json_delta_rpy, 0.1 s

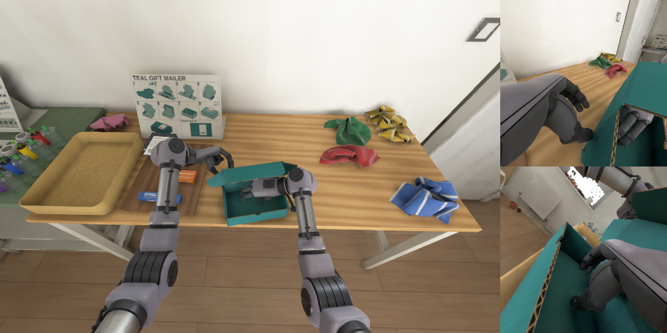R 610 -6 852, 18 40 -90, -3 92 40, 51, tips 13 11 124, 23 76 125, 5 77 126, -11 40 66, -27 37 60. L 675 84 955, -23 -60 -77, -88 47 -11, 36, tips 8 -14 124, 22 -64 124, 5 -66 124, -11 -41 64, -27 -38 58. Base. Head 0 52. Camera 236 0 1529, 62 0 -79, 0 -100 0

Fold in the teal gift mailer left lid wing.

{"right": {"grip": 0.63, "thumb": {"thumb_x": 0.3, "thumb_y": 1.2, "thumb_z": 0.8}}, "left": {"position": {"x": 2.4, "y": -1.1, "z": 0.1}, "grip": 0.22}}
